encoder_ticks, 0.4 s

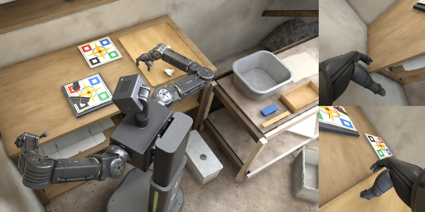R joints 110 118 -108 117 82 -57 1, 351 -513 67, 1 1 -100, 100 -2 1, 65, tips 13 0 104, 20 78 106, 5 78 105, -8 33 55, -18 32 50. L joints -32 135 15 116 80 -25 57, 518 269 110, 0 -1 -100, -98 18 0, 79, tips 13 7 104, 20 -85 106, 5 -85 105, -8 -34 55, -18 -33 50. Torso joints 634. Base. Camera -333 649 1492, 25 -54 -80, -87 -50 6
3305,3392,822,3374,2979,1398,2058,65,13,0,104,20,78,106,5,78,105,-8,33,55,-18,32,50,1683,3580,2219,3371,2954,1768,2693,79,13,7,104,20,-85,106,5,-85,105,-8,-34,55,-18,-33,50,634,0,0,2048

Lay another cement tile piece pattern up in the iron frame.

3299,3460,844,3415,2717,1300,2487,65,13,0,104,20,78,106,5,78,105,-8,34,55,-18,33,50,1683,3581,2219,3370,2956,1767,2692,79,13,7,104,20,-84,106,5,-85,105,-8,-34,56,-18,-33,49,633,0,0,2048
